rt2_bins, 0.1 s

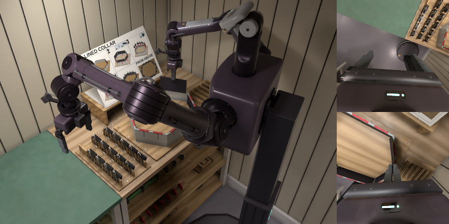R 531 -397 194, 0 0 -100, 26 -97 0, 2. L 471 394 467, 0 0 -100, 0 -100 0, 110. Base. Camera -194 960 1313, 36 -65 -67, -87 -49 0

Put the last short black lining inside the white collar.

0 128 128 116 128 128 128 254 128 128 128 128 128 128 0 128 128 128
